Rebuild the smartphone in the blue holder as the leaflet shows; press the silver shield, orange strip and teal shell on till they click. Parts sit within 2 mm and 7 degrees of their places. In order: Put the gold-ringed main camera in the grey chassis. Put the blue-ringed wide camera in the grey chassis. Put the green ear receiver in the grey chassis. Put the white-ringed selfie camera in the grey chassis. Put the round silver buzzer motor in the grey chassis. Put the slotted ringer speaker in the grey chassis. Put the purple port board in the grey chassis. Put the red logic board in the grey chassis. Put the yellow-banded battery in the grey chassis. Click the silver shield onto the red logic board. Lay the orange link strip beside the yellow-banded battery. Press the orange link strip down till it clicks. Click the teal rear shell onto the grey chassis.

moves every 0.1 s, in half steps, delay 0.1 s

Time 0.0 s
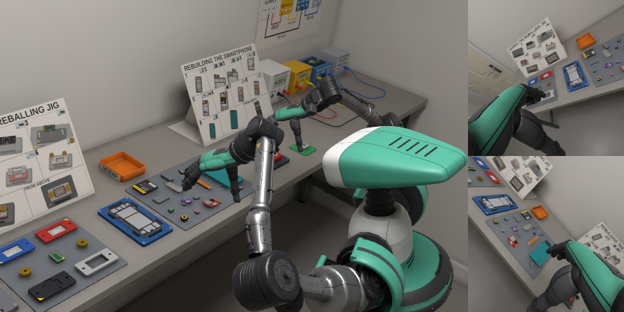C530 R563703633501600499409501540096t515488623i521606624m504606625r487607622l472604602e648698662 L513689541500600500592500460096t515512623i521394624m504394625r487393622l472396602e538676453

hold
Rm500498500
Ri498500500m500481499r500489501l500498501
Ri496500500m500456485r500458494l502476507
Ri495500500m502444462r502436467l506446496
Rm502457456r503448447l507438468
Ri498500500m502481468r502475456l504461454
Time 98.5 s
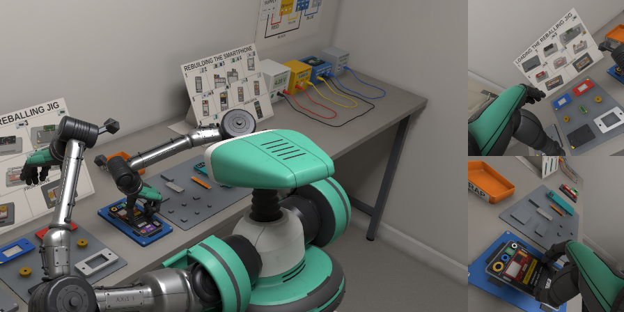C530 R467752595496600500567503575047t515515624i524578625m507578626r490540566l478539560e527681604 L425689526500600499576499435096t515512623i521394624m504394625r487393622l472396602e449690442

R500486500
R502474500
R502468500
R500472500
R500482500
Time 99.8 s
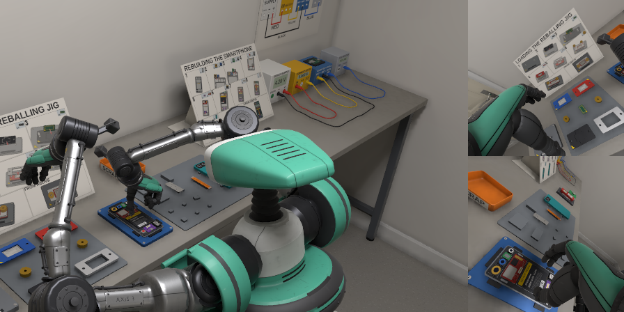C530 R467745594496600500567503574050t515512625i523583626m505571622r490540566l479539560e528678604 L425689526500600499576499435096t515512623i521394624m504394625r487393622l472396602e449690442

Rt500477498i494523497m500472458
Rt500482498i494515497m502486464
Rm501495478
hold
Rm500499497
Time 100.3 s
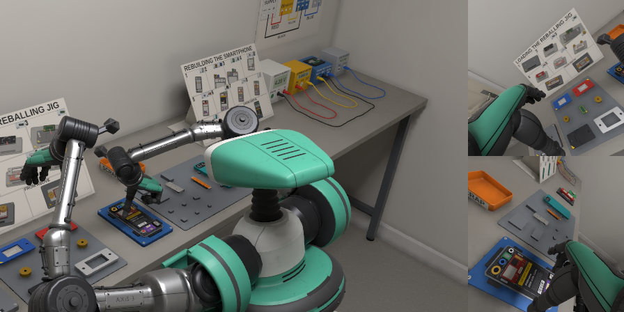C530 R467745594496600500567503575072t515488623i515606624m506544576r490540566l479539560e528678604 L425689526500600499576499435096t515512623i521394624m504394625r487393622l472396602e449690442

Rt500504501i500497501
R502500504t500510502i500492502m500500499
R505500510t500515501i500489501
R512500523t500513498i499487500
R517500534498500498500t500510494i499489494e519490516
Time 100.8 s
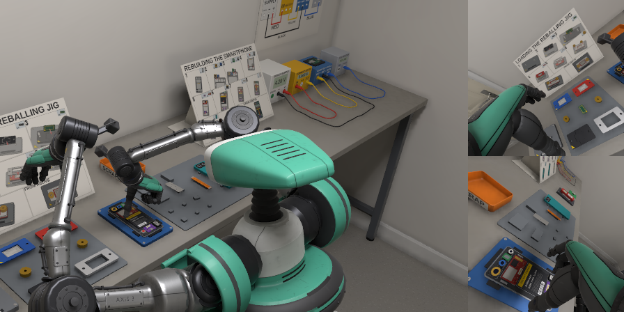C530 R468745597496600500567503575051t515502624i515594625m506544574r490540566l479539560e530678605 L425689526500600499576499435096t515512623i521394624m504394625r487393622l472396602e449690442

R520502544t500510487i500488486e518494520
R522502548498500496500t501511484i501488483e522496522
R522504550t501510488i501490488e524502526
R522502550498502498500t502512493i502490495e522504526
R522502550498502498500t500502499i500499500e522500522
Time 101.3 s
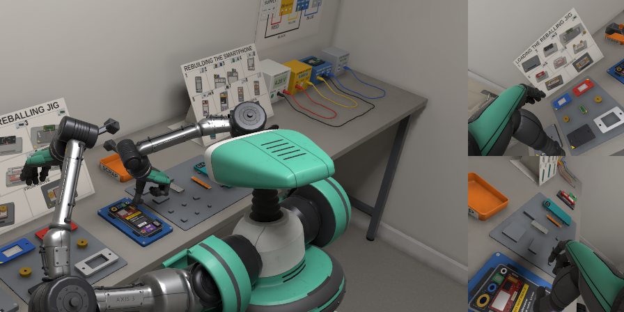C530 R473746609499600498567503574026t516518607i516575608m506544574r490540566l479539560e536678612 L425689526500600499576499435096t515512623i521394624m504394625r487393622l472396602e449690442

R524502550500500496500t501513496i502489496m500500498r500500498l500500498e523490514
R522502550500500496500t500502500i500496500m500501500r500499500l501500500e519486508
R522500550m500500501e523486510
R522502548498500498500t500498501m500500501r500500501l500500501
R524500550498500498500t500506498i501493497m500500499r500501499l500500499
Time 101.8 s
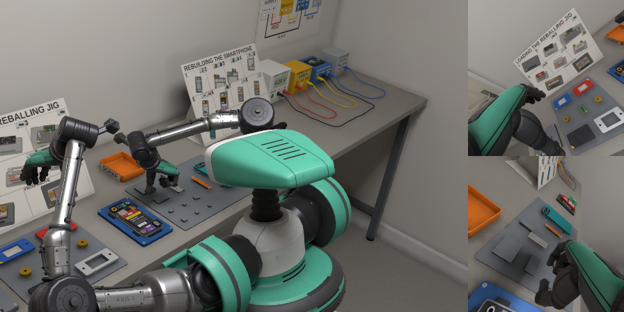C530 R479746623501600497567502574017t517524607i517569608m506544574r490540566l479539560e542675616 L425689526500600499576499435096t515512623i521394624m504394625r487393622l472396602e449690442

R524502550498500496500t500500499i500501500m500499500r500501500l499500500
R522502550t500499500i500502500m500500501l501500500
R522502550500502498500m500500501r500500501l500500501
R522502548498502498500
R520504546
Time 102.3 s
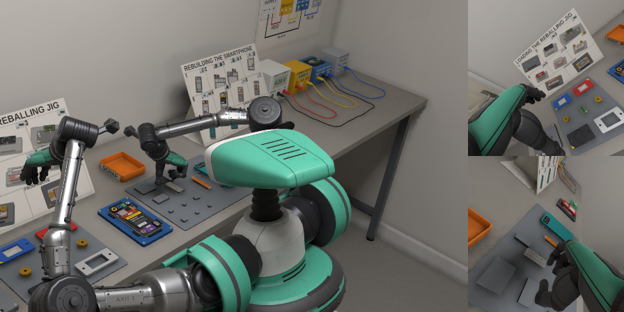C530 R485747635503600495568501574017t517525606i517569607m506544575r490540566l479539560e548677621 L425689526500600499576499435096t515512623i521394624m504394625r487393622l472396602e449690442

R518510542500500498500
R512522527500500498500
R507530515
R503526506
R500514502
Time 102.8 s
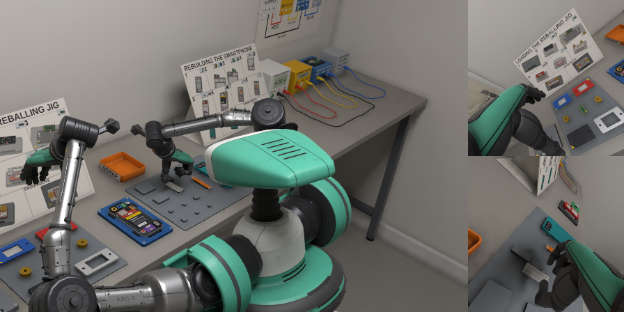C530 R488752643505600494568501573017t517524606i517570607m506544575r490540566l478539560e550680623 L425689526500600499576499435096t515512623i521394624m504394625r487393622l472396602e449690442

R500506498
R500502498
hold
hold
R500500500
R500504500
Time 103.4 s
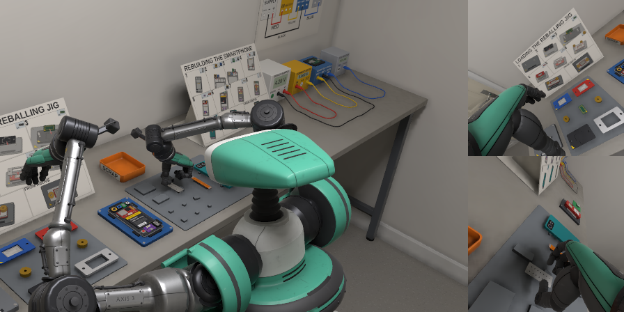C530 R488754643505600495568501573017t517524606i517570607m506544575r490540566l478539560e549681623 L425689526500600499576499435096t515512623i521394624m504394625r487393622l472396602e449690442

R502512498
R502518498
R502520498
R502518498t501502500i500498500
R500512500t501505500i500495500
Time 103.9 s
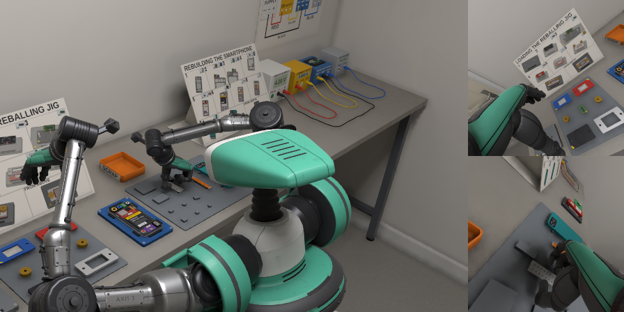C530 R488758642505600495568501573017t517525606i517569607m506544575r490540566l478539560e549683624 L425689526500600499576499435096t515512623i521394624m504394625r487393622l472396602e449690442

R500506500
R500502500i500495500
Ri501495500
Rt500501500i501495500
Rt500502500i500500501
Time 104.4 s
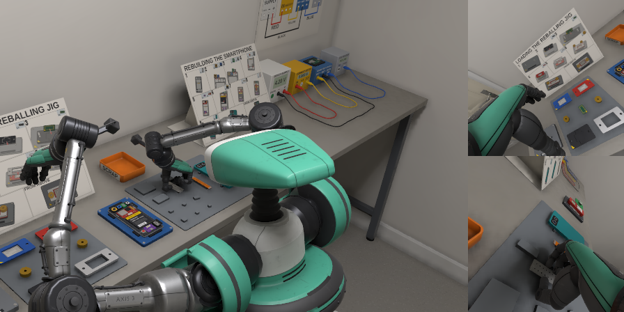C530 R488759642505600495568501573009t518529606i518563608m506543574r490540566l478539560e549683624 L425689526500600499576499435096t515512623i521394624m504394625r487393622l472396602e449690442

Rt500500499i500499499m500500499l501500499
Rt500502499i500497498m500500497r500500497l501500497
hold
Rt500503499i500495499m500500497r500500497
R500496500i501495499m500500497r500500497l500500497
R500488500m500500497
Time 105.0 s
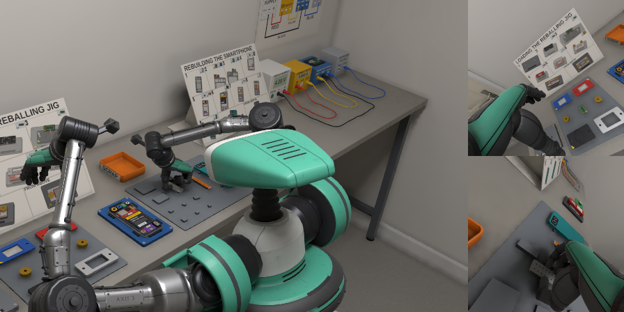C530 R488759642505600495568501573008t518530606i518563608m506544571r490540563l479539557e549683624 L425689526500600499576499435096t515512623i521394624m504394625r487393622l472396602e449690442

R498472498m500500497r500500497
R494452497m500500497r500500497l500501498
R474450494504498502500
R447464487507496509500m500500497r500501498e466488475
R425484483509494511500m500501498l500501499e451498468
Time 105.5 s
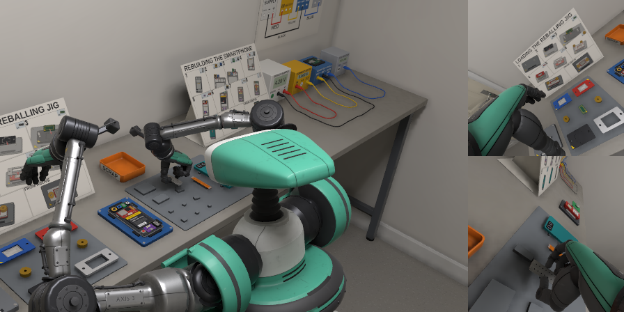C530 R484750641503600496567500574008t518530607i518563608m506544567r490540559l479540553e546680621 L425689526500600499576499435096t515512623i521394624m504394625r487393622l472396602e449690442

R415498481509492513500e443508465
R425510483509492513500r499501499l500501499
R451526490507496509500
R474526496
R492520497
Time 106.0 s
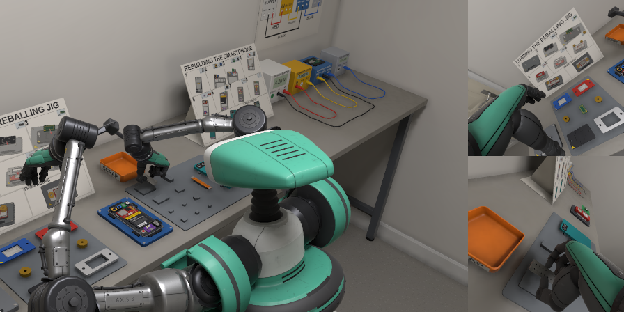C530 R466752638495600503563501577008t518530607i518563608m506545565r490542558l478541552e535684614 L425689526500600499576499435096t515512623i521394624m504394625r487393622l472396602e449690442

R500512498
R500504500
hold
hold
hold
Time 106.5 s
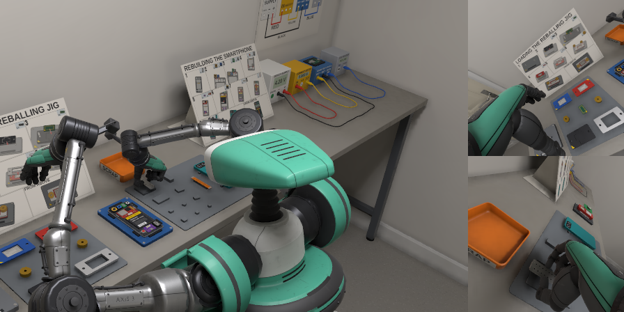C530 R466754638494600504563501577008t518530607i518563608m506545565r490542557l478541552e534685614 L425689526500600499576499435096t515512623i521394624m504394625r487393622l472396602e449690442

R502500498498500498500
R500502498497500494500
R500506500495500490500
R500510500495502490500
R500512500497502494500
R500510500
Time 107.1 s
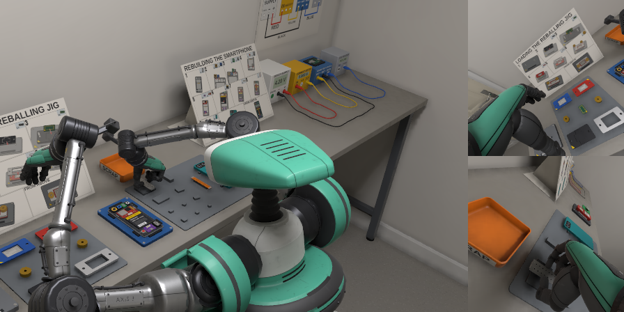C530 R466756638501600500564499577008t518530607i518563608m506545565r490542557l478541552e531688613 L425689526500600499576499435096t515512623i521394624m504394625r487393622l472396602e449690442

R500508500
Rt500502499i500496498
Rt500501500i500499500
Rt500499500i500501500
Rt500498500i500502500
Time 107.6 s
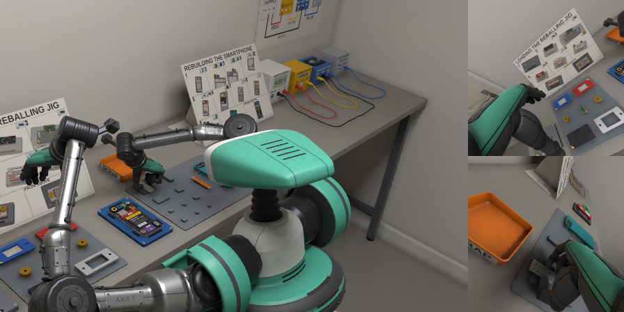C530 R466757638501600500564499577009t518530607i518563609m506545565r490542557l478541552e531688613 L425689526500600499576499435096t515512623i521394624m504394625r487393622l472396602e449690442

R502500500t500497500i500503500
Rt500497500i500504500m500500502r500499502l500499501
Rm500499505r500500503l501498503
Ri500502499m500500506r500499503
Rm500500506r500500502l501498503
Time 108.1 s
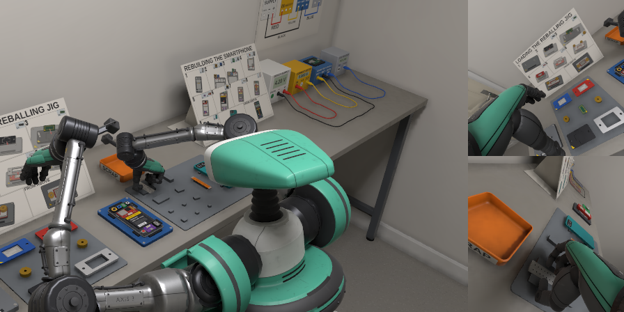C530 R466758638501600500564499577014t518526607i518567609m506544568r490541560l478540554e531688613 L425689526500600499576499435096t515512623i521394624m504394625r487393622l472396602e449690442

Rm500500505r500500502l501499503
Rr500500502l500500502
Rr500500502l500500502
Rr500500502
R500498498r500500502l500500502
R500494498r500500502
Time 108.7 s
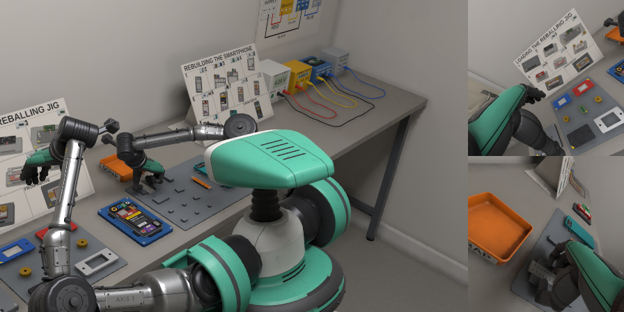C530 R466757638501600500564499577014t518526607i518567608m506544574r490541564l478538558e531688613 L425689526500600499576499435096t515512623i521394624m504394625r487393622l472396602e449690442

R500486500r500500502
R500472500
R502460500
R502452500
R500454500
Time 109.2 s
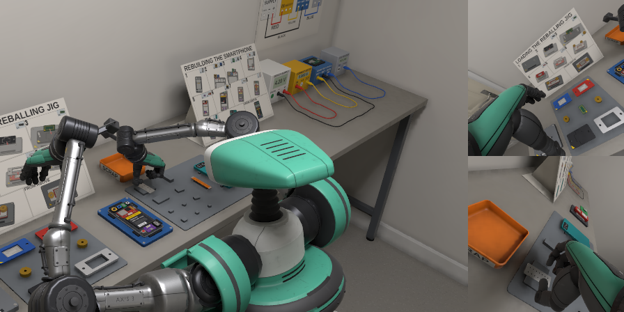C530 R466748638501600500564499577014t518526607i518567608m506544574r490541566l478539559e532685612 L425689526500600499576499435096t515512623i521394624m504394625r487393622l472396602e449690442

R500468500
R500480500t500501500e500490496
Re501490492
hold
hold
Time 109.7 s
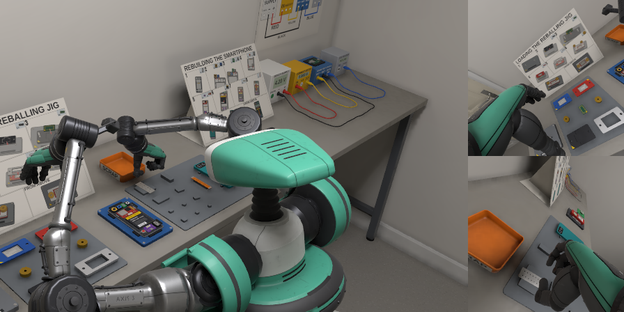C530 R466745638501600500564499577014t518527607i518567608m506544574r490541566l478539559e533682611 L425689526500600499576499435096t515512623i521394624m504394625r487393622l472396602e450690442

hold
hold
hold
Rt500499501i499501502m500500501
Rt500493509i499508511m499501512
Rt500480517i501523518m498513534
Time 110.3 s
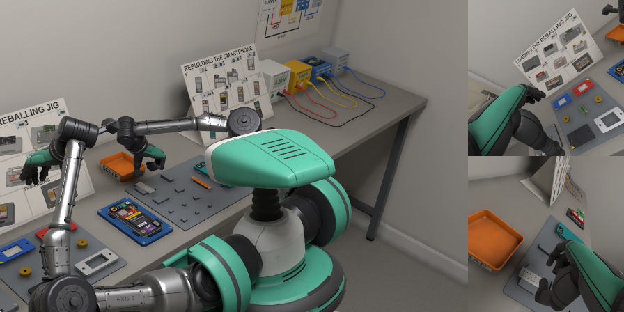C530 R466745638501600500564499577016t518525609i517570611m506543577r490541566l478539559e533682611 L425689526500600499576499435096t515512623i521394624m504394625r487393622l472396602e450690442

Rt499469516i505532514m499544548
Rt500468507i504526505m501558538
Rt498480500i505512500m502548517
Rt498490498i503506499m502526502
hold
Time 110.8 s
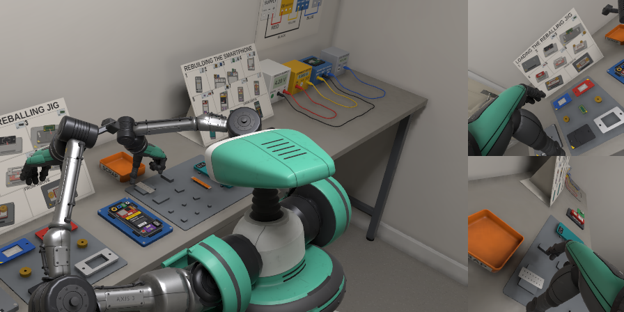C530 R466745638501600500564499577096t516489623i523604625m506602626r490541566l478539559e533682611 L425689526500600499576499435096t515512623i521394624m504394625r487393622l472396602e450690442

hold
hold
R500496498500494500500t500510502i500495501m500495500
R500492498500486500500t500512502i500489501m500489500
R500492500500470500500t500512501i501490500m500489500
R500496502500454500500t500511500m500489500
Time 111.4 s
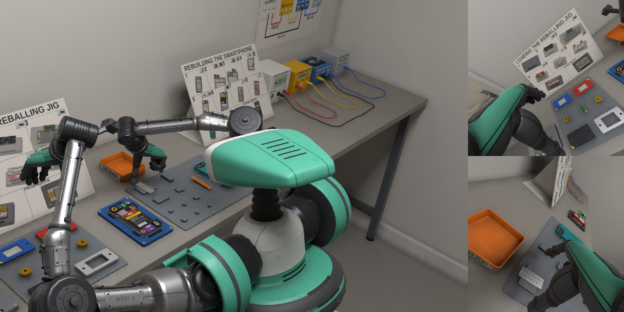C530 R466744637501600500558499581085t515497625i523595627m507598626r490541566l478539559e535681613 L425689526500600499576499435096t515512623i521394624m504394625r487393622l472396602e450690442

R500498502500442500500t500509500i500494499m500489500
R500498500500436500500t500510500i500490500m500489500
R498498500500434502500t500511500i499493500m500495499r500500499e554480527
R498498500500434502500t500500499i500500499m500499500r500499500
R500498500500434500500t500501500i500498500m500498500
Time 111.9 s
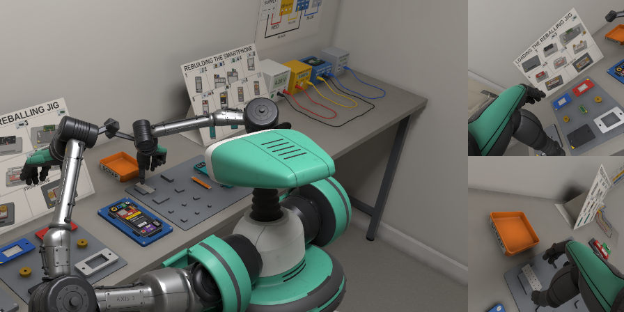C530 R465744638501600500506500600057t515512625i523584626m507584625r490541565l478539559e548676620 L425689526500600499576499435096t515512623i521394624m504394625r487393622l472396602e449690442

R500498500500434500500t500513499i500491500m500491499r500500499l501501499e558496527
R500498500498434500500t500501500i500497500m500498500r500500501l501500500
R500498502498434500500t500511499i500494500m500494499r500500499
R500500502498434500500t500493500i500503500m500503500r500500501l500500501e556512525
R500504502500438502500m500502500
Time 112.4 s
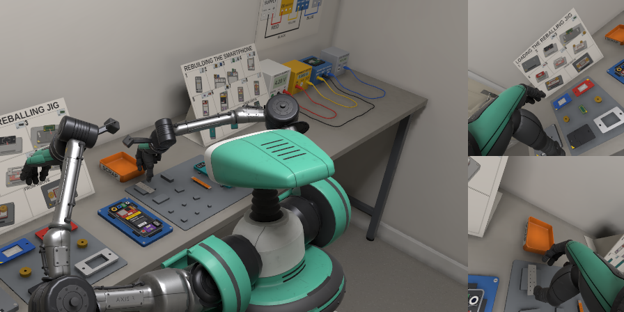C530 R465744638501600500447501585046t515518624i523579625m507579625r490540565l479539559e562677627 L425689526500600499576499435096t515512623i521394624m504394625r487393622l472396602e449690442

R500510502500450502500
R500518500500466500500
R500518500500482500500
R500514500
R500506500
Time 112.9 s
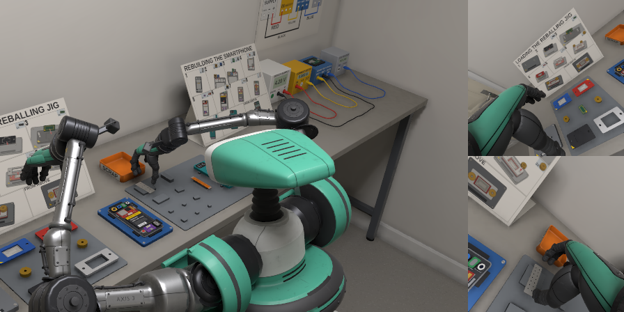C530 R465747638501600500422501563055t515512624i523582625m507582625r490540566l479539560e567681630 L425689526500600499576499435096t515512623i521394624m504394625r487393622l472396602e449690442

hold
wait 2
R502500502
R502502502500498500500
R502510502
R500516500
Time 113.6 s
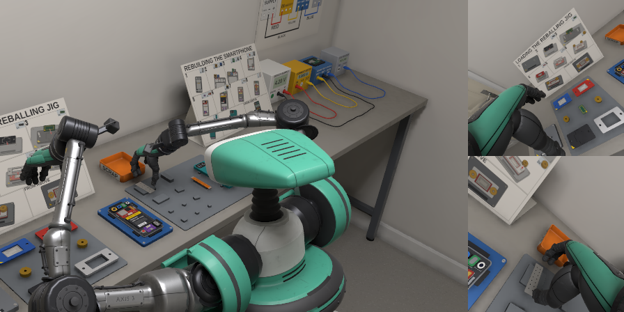C530 R465748638501600500422501562055t515512624i523582625m507582625r490540566l479539560e568682631 L425689526500600499576499435096t515512623i521394624m504394625r487393622l472396602e449690442

R500520500
R500522500
R500520500e496502500
R500518500e494502499
R500510500e500500500
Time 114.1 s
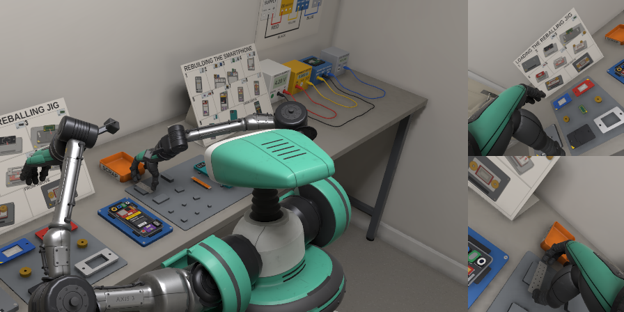C530 R465754638501600500422501562055t515512624i523582625m507582625r490540566l479539560e566684631 L425689526500600499576499435096t515512623i521394624m504394625r487393622l472396602e449690442

R500504500
hold
hold
Rt500504500i500497500m500498500
Rt500506500i500495500m500495500
Ri501500500
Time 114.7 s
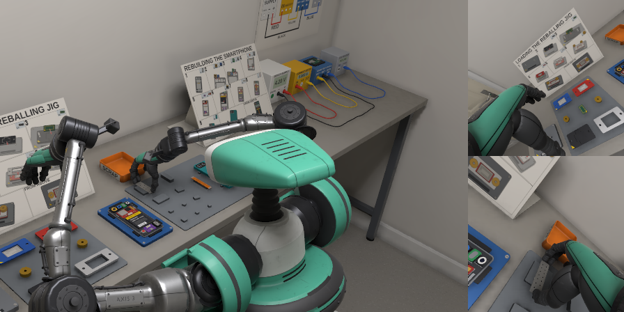C530 R465754638501600500422501562055t515512624i523581625m507581625r490540566l479539560e566683631 L425689526500600499576499435096t515512623i521394624m504394625r487393622l472396602e449690442

Ri500501500m500501500
Rt500501500i500499500m499500500
Rt501505500i500496500m500497500r500500499l500500499
Rt501509499i500494499m500495499r500500497l501500497
hold
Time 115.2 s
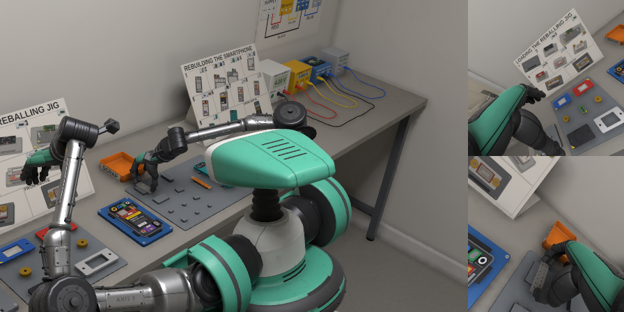C530 R465754638501600500422500562049t515514624i524577625m506579625r490540564l479539558e566683631 L425689526500600499576499435096t515512623i521394624m504394625r487393622l472396602e449690442

Rr500500497
Rm500496500r500500497l501500497
hold
Rr500500497
R502502500r500500497l500500498
R502498500
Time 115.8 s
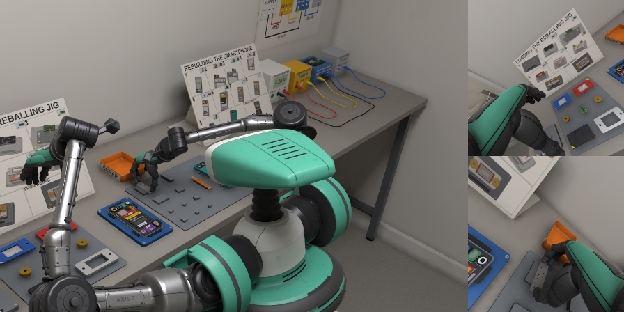C530 R465754638500600500422500562049t515514624i524577625m507579625r490540560l479539555e566683631 L425689526500600499576499435096t515512623i521394624m504394625r487393622l472396602e449690442

R500492502
R500482500r500501498l500501498
R500462498498504500500
R501446492500508500500
R496448482500522500500r499501499l500501499
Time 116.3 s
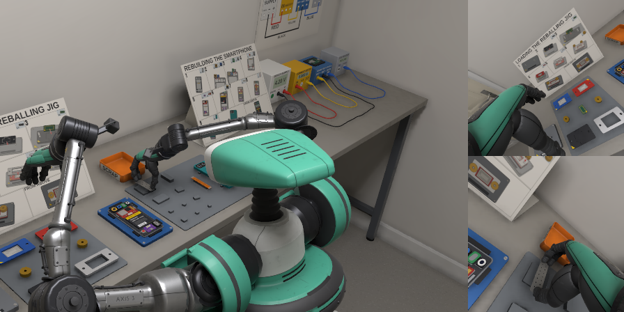C530 R465749638501600499423501564049t515515624i524577625m507580625r490541557l479540552e567681630 L425689526500600499576499435096t515512623i521394624m504394625r487393622l472396602e449690442

R493462469500538500500e470466477
R487480461500552500500e449464467
R486494455500560500500r500502499l500501500e431472462
R486500453500564500500e425482459
R488498451500566500500e422488455
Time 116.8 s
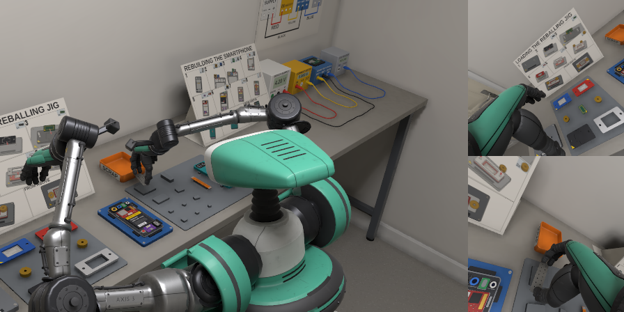C530 R462742629500600499456501590049t515515624i524577625m507580625r490542556l478541551e554674622 L425689526500600499576499435096t515512623i521394624m504394625r487393622l472396602e449690442

R488500451500566498500e424494451
R486500451500564500500e424498447
R486502451500564500500
R488500451500564500500
R488500451498564498500
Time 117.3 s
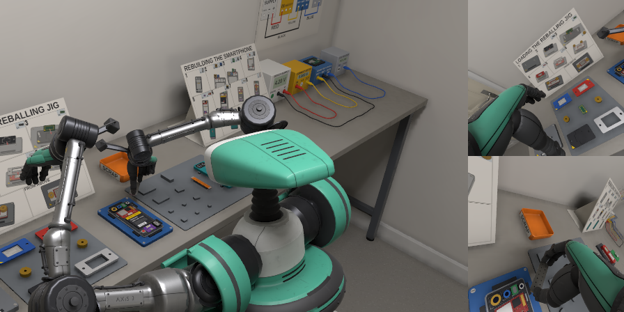C530 R459742615500600500520500598049t515515624i524577625m507580625r490543556l478542551e535675608 L425689526500600499576499435096t515512623i521394624m504394625r487393622l472396602e449690442

R488502453500564498500
R488506457500558500500e445542459
R489510463500550500500e454550472
R494520477500534500500e467554487
R497530488500518500500e484546501
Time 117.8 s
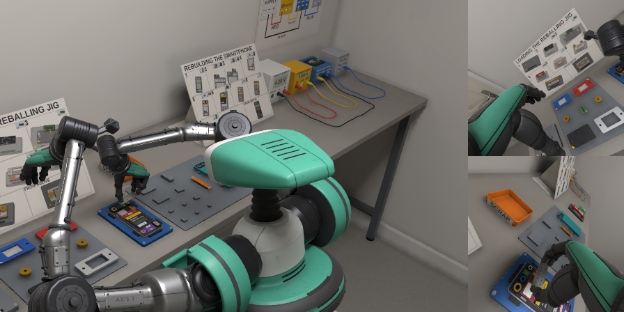C530 R456745604501600500563500577049t515515624i524577625m507580625r490543556l478542551e522686599 L425689526500600499576499435096t515512623i521394624m504394625r487393622l472396602e449691442

R498522498e492530505
R502518498
hold
hold
hold
